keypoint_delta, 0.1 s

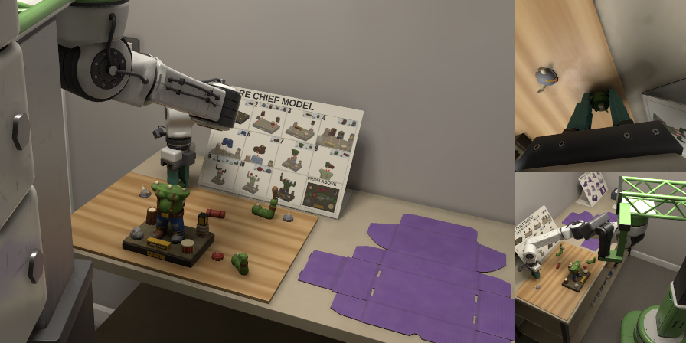R -169 786 1517, 0 100 0, 54 0 84, 32. Base. Camera 1651, 3 43 90, 100 -7 0

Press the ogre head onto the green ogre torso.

R500484495503500503498500496 B500500500
